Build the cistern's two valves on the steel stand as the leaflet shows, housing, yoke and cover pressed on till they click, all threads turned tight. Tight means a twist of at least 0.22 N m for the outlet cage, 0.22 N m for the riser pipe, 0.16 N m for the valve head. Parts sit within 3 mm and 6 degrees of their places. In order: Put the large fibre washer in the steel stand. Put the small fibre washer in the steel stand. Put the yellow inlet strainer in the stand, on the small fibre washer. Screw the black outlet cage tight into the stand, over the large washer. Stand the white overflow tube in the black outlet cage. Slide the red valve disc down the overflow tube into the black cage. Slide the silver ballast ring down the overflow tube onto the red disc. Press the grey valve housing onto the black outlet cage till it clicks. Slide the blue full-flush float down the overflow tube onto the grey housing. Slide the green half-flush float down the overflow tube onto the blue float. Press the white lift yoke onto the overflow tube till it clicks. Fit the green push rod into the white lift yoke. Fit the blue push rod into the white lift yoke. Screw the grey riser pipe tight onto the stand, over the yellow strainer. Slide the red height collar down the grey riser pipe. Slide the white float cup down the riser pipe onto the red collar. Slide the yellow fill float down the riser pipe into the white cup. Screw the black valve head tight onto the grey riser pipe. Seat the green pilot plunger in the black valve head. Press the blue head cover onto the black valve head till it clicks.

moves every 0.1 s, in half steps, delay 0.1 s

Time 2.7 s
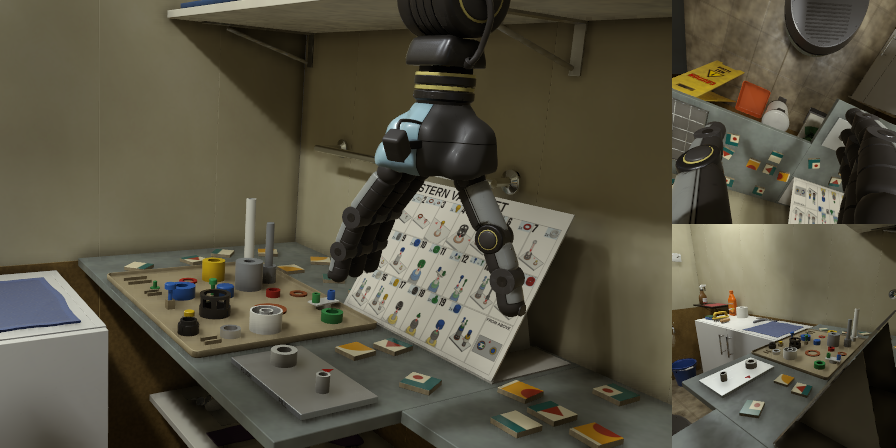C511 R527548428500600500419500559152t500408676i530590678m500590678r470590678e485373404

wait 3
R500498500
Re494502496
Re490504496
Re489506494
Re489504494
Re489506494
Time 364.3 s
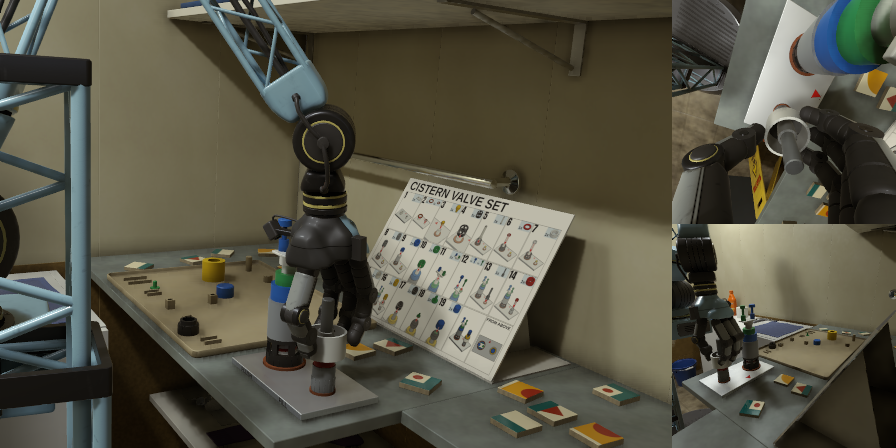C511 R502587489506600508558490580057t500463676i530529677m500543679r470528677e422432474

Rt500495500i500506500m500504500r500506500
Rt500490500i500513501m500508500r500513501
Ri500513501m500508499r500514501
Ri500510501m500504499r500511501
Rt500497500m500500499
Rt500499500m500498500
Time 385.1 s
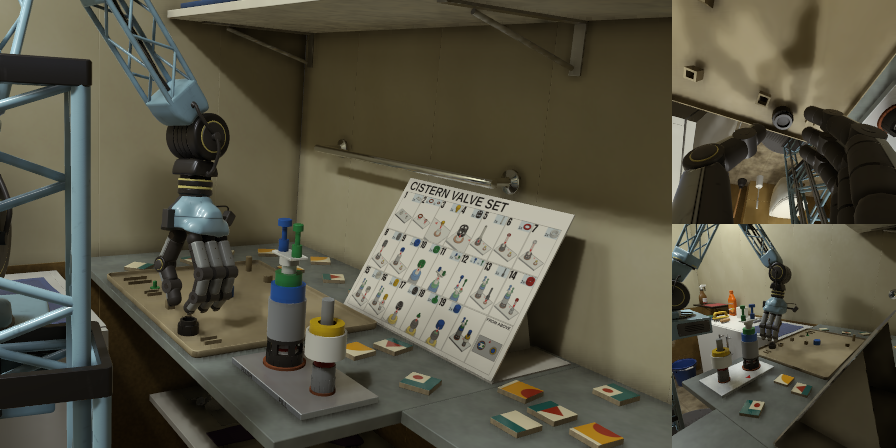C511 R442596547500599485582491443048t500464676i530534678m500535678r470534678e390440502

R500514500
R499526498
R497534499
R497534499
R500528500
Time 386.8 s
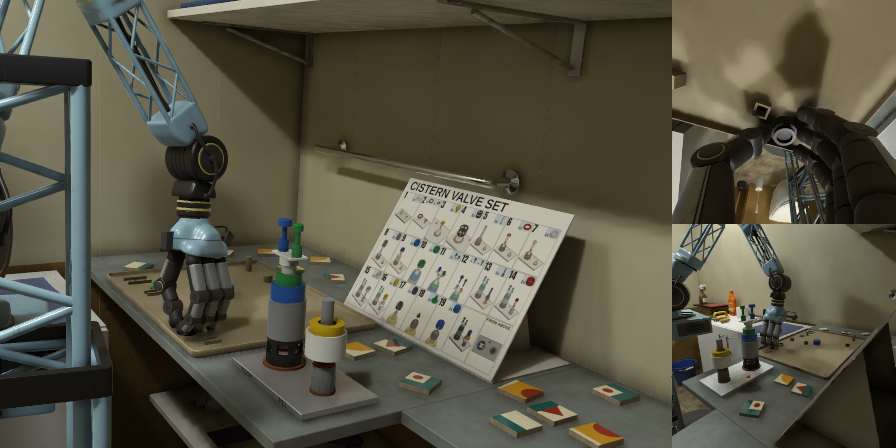C511 R442605547500599485582491443032t500472676i530524678m500527679r470524678e391445509

Rt500509497i500497498m500494498r500497498
Rt500515495i500495498m500491498r500495498
Rt500514495
Ri500496499m500488497r500496499
Rt500511497m500486496r500497499
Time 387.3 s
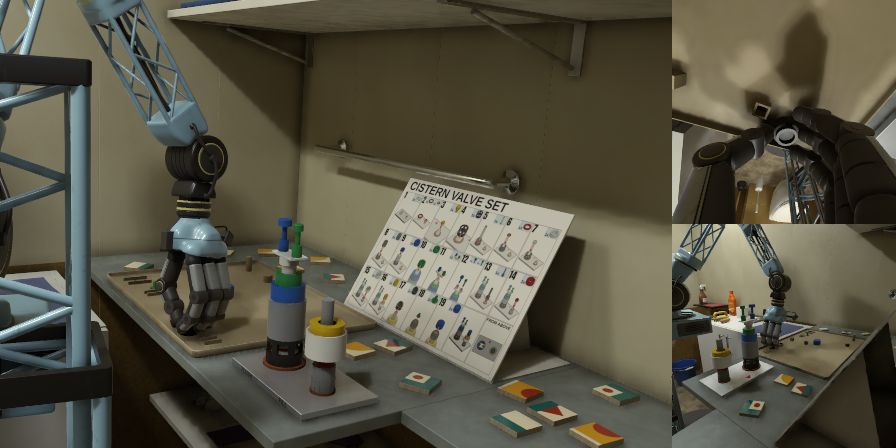C511 R442605547500599485582491443031t500476675i530519676m500529679r470519676e391445509

Rt500510497m500485496
Ri500499500
Ri500499500m500484496r500499500
hold
R502496499
R502488499
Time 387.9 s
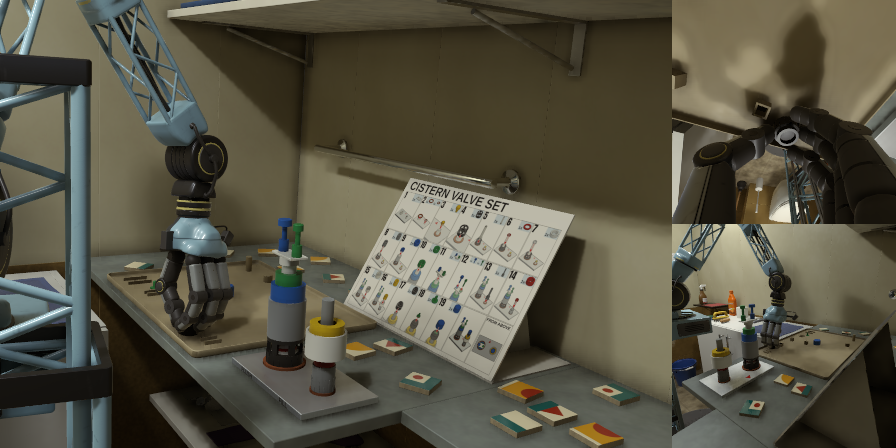C511 R442605547500599485582491443030t500476675i530516676m500530679r470516676e391445509

R501472493500498500500
R505456481500494500500
R514448460500488500500
R522446439500482500500
R527448419498478501500
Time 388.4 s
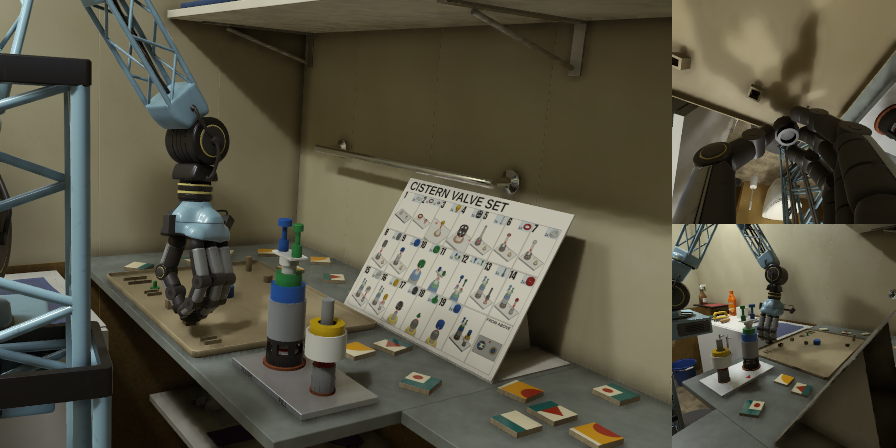C511 R444596542501599486585491448030t500476674i530516676m500530679r470516676e391440501

R530450412498474501500
R533452408498474501500
R533454408497474499500
R535456407497472499500
R538456408497472499500
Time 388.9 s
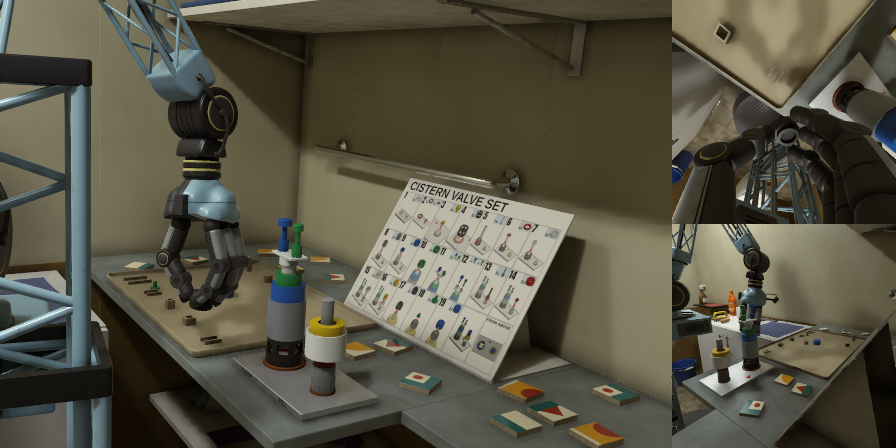C511 R452583520504599486594492468030t500476674i530516676m500530679r470516676e395430477

R546458412498472501500
R551460414498472501500
R558460420497472499500
R566462425497470499500
R578464437497468499500t500509498i500499500m500483495
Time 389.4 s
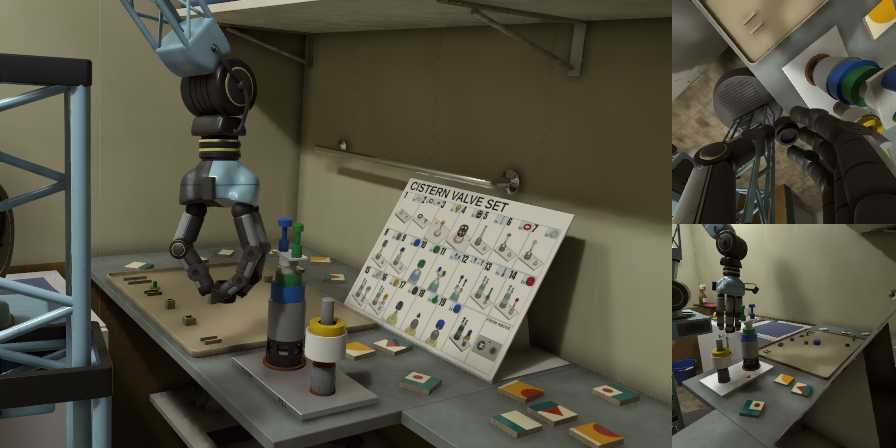C511 R465573498507599488599492492030t500476674i530516676m500530679r470516676e400425450

R590468450497468499500
R597472462497466499500
R601478471499464498500
R598486481499466498500
R590494488499470498500t500511497i500499500m500482495r500499500
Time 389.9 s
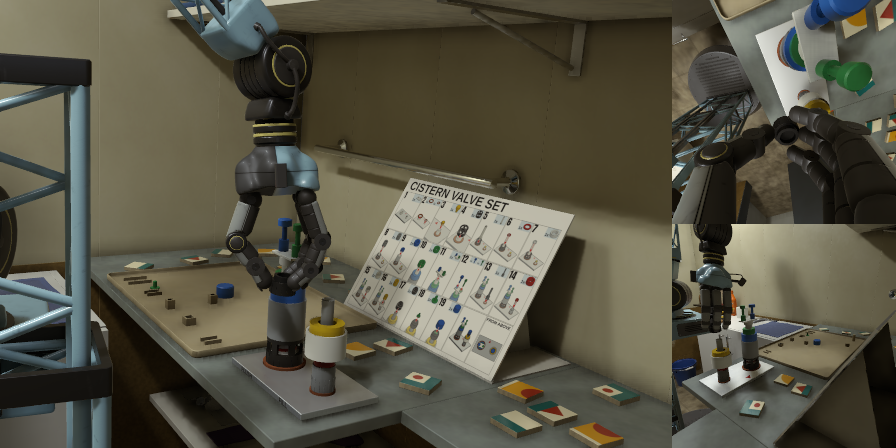C511 R488566487510599491597492522030t500476675i530515676m500529679r470516676e401425449

R576500494499474498500
R561504496499478498500
R543504495499486498500
R527504497499492498500
R513502499499496498500
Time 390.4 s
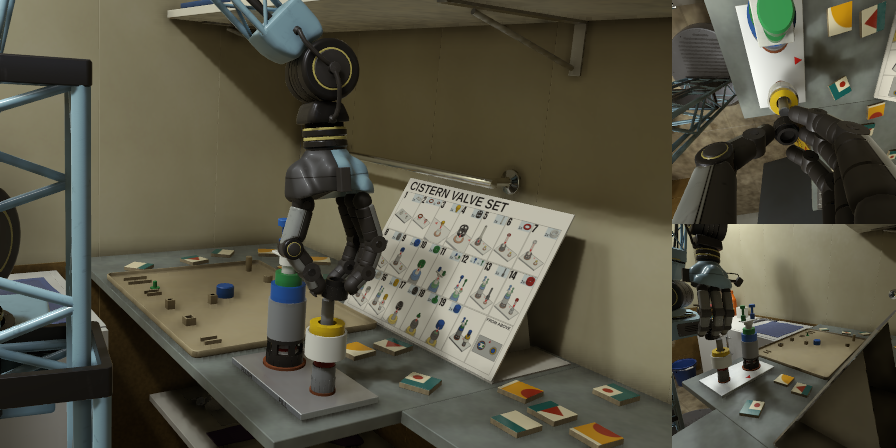C511 R504566486512599492591492540030t500476676i530514676m500529679r470515676e407428465

R506500500
R503500501501498497500
hold
R500500500
hold
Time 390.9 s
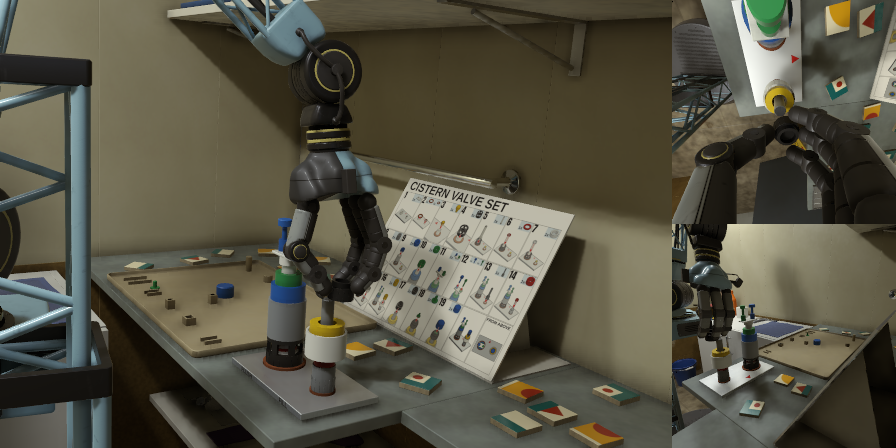C511 R505567486514599493591491541030t500476676i530514676m500529679r470515676e408428467

hold
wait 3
R495500504
R490500508501500497500
R484500513502500495500
R479502517503500492500t500509497
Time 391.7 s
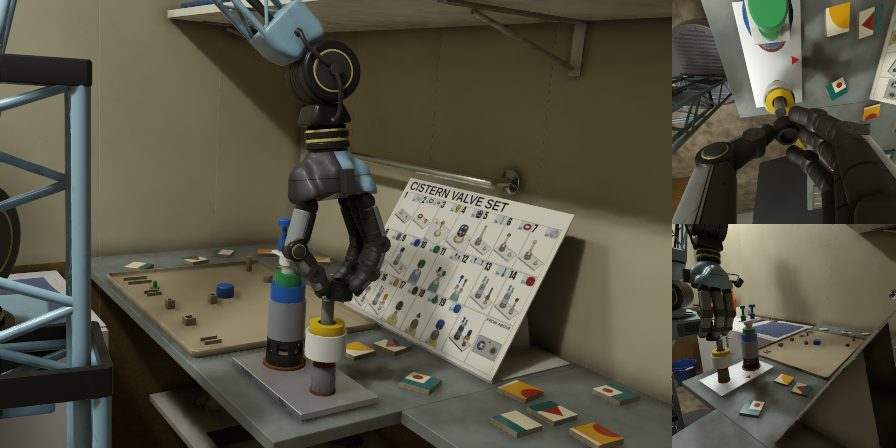C511 R505567487514599493591491541030t500476676i530514676m500529679r470515676e407428466

R481504517501500493500
R488506512501500493500
R494508507
R498508501
R500506500
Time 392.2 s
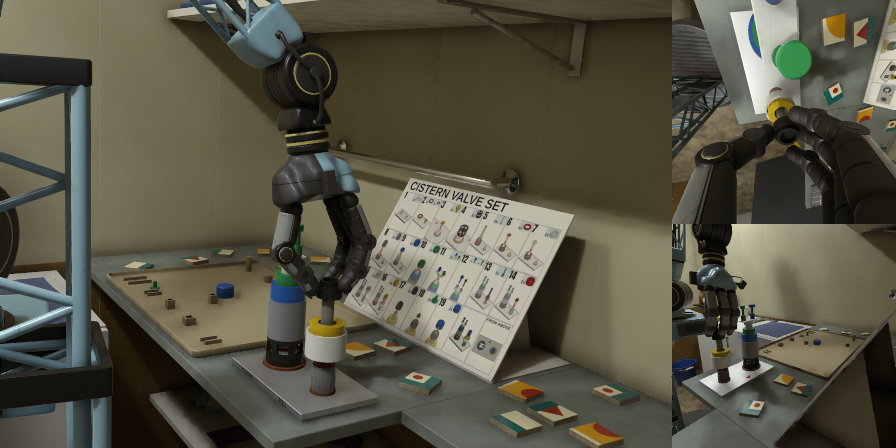C511 R501568490520598494590484541030t500476676i530514676m500529679r470515676e404427462

R500506500
R500504500
R500504500
hold
hold
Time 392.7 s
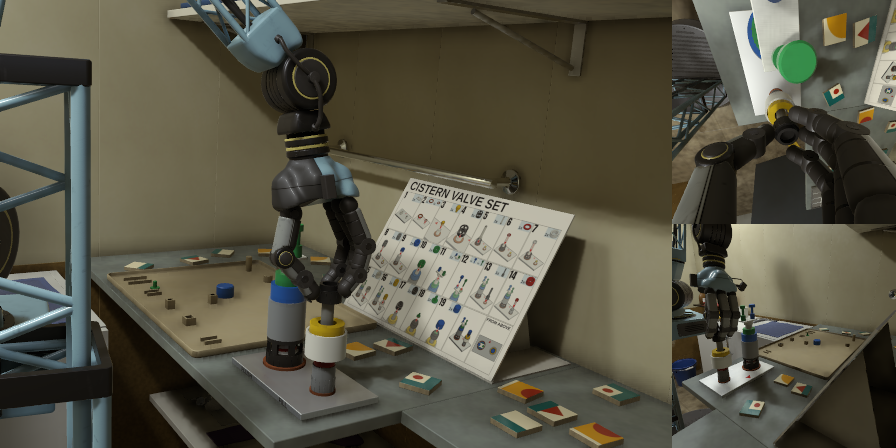C511 R501569490520598494590484541030t500476676i530514676m500529679r470515676e405427463

hold
R500502500
R500504500
hold
hold
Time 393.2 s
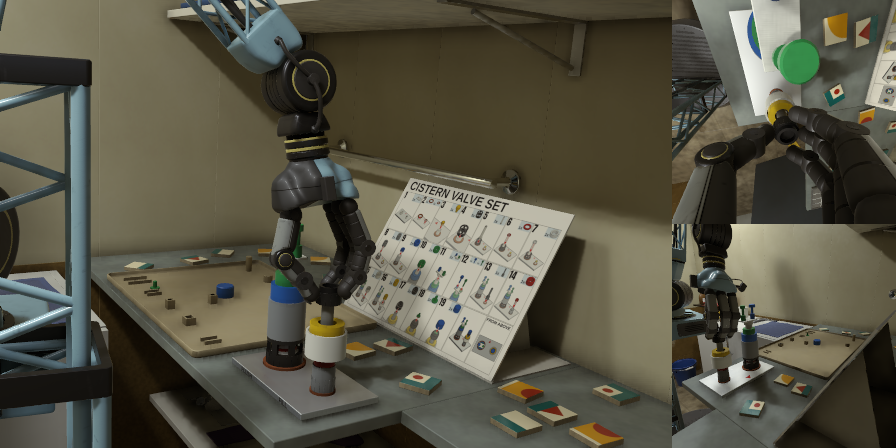C511 R501570490520598494590484541030t500476676i530514676m500529679r470515676e405427464

R501502502500534500500
R500502504500568500500
R500502506498588501500
R502500506498594501500
R504502505500598500500
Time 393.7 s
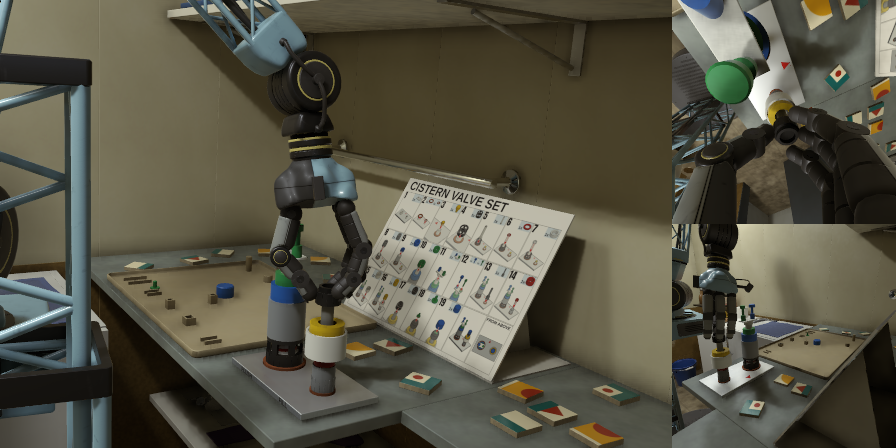C511 R501570491516598488599484505030t500476676i530514676m500529679r470515676e404429472

R504502505500598500500
R503500503500570500500
R503500501500534500500
R500500500
hold
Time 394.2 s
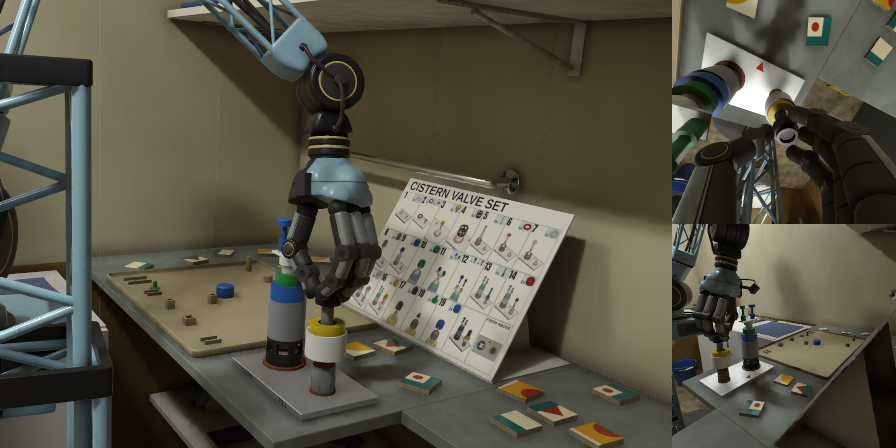C511 R502570491505598480581485444030t500476676i530514676m500529679r470515676e405435490

hold
Rt500506498m500488497
Rt500502499m500497499
Rt500499500m500501500
Ri500501500r500501500
Rt500499500i500502500r500502500
Rt500499500m500501500
Rt500496500i500505500m500503500r500505500
Rt500493500i500510501m500505499r500510501
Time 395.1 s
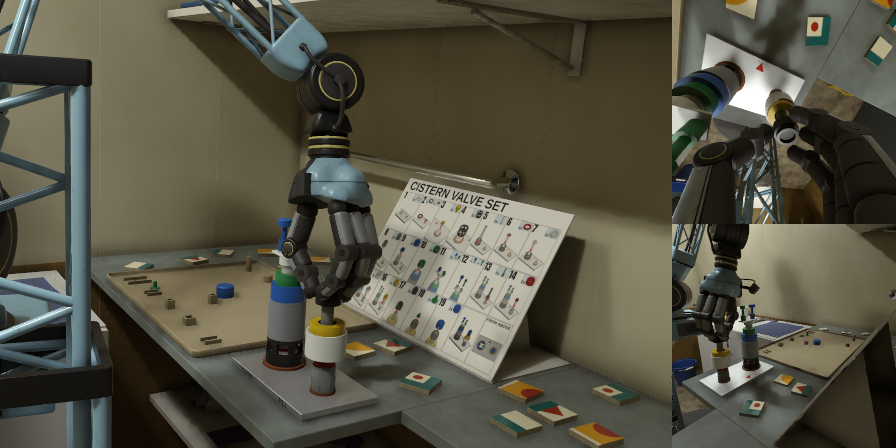C511 R502570492505598481581485444034t500474676i530516676m500531679r470516676e405435490

Rt500495500i500511502m500503499r500510502
Ri500509502m500500499r500508502
R499500498501490502500i500506502r500506502
R502502495506462504500t500498500i500505501m500499500r500505501
R503502492513434505500i500504500m500499500r500504500
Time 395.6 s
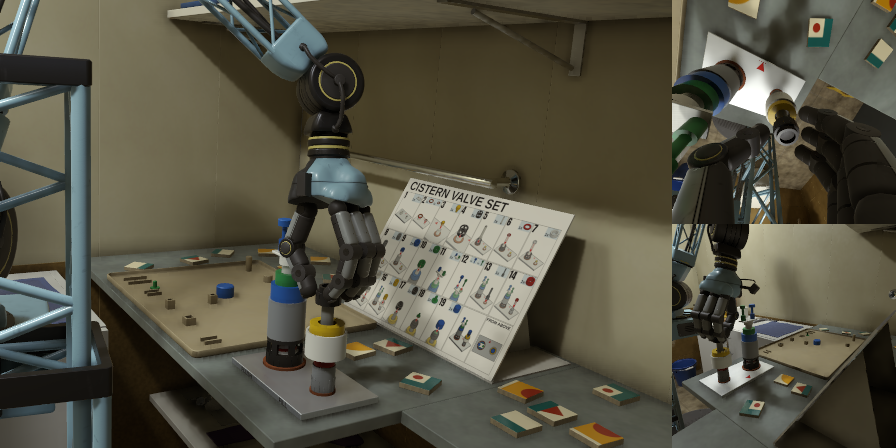C511 R502570492505598481582485445042t500468676i530528678m500534678r470527678e405435490

R502500490516424508500t500498500m500498500
R502500495513424510500
R502500499511428511500r500501500
R502502499509426511500
R500500496506424510500
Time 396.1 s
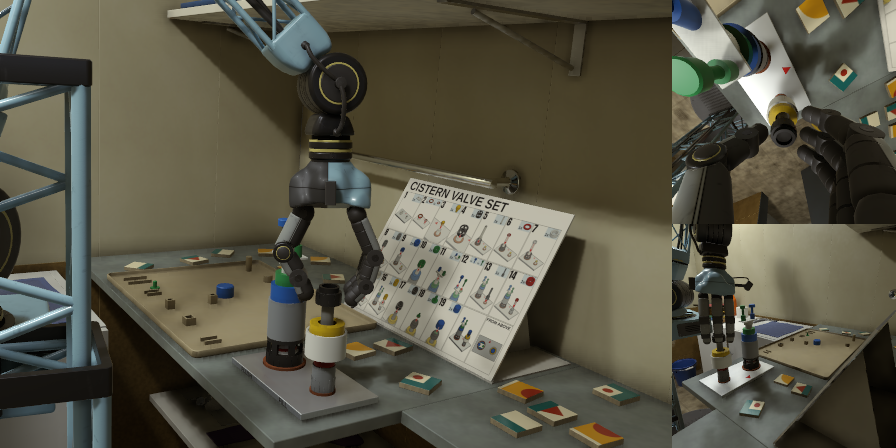C511 R502571491505600496600496508042t500466676i530531678m500532678r470531678e410430474

R501502497506420508500
R500500500503416507500
R502500499502410504500
R500500500501408502500
R500500500500408500500
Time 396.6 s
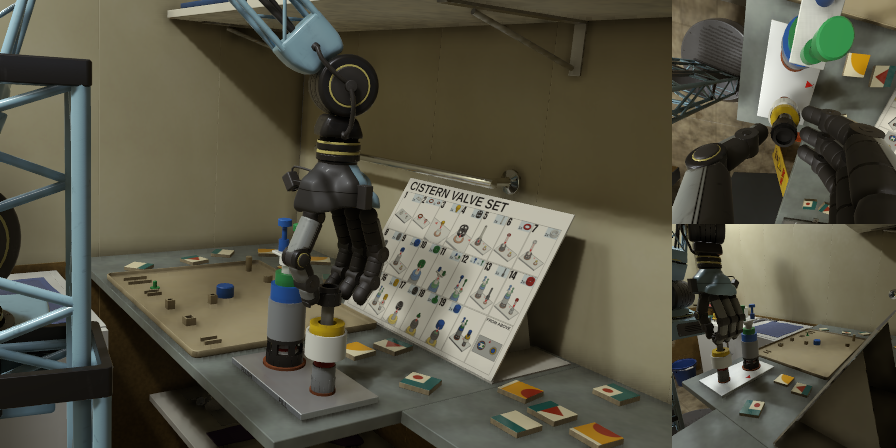C511 R503571490500600500567500574042t500466676i530531678m500532678r470531678e415430469

R500498500500408500500
R500500500500406500500
R500500500500406500500
R500500500500408500500
R500500500500410500500
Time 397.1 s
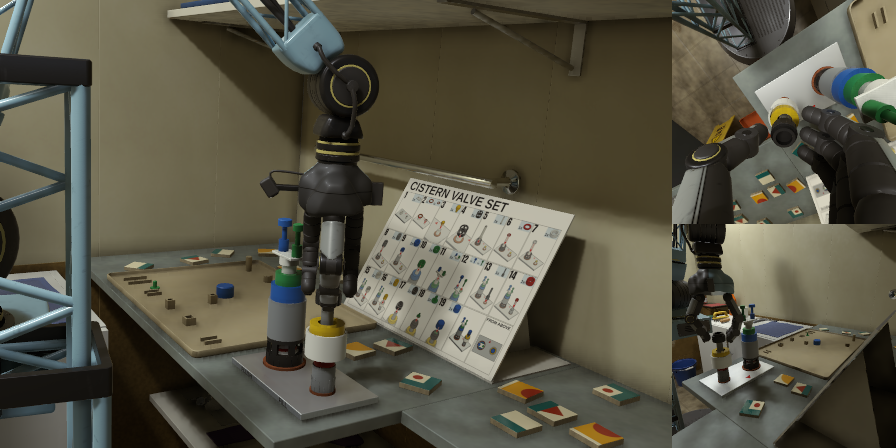C511 R503571490500600500492500600042t500466676i530531678m500532678r470531678e416429465

R502500499500412500500
R502500499501412502500
R502498499501410502500
R500500500500410500500
R500500500500412500500
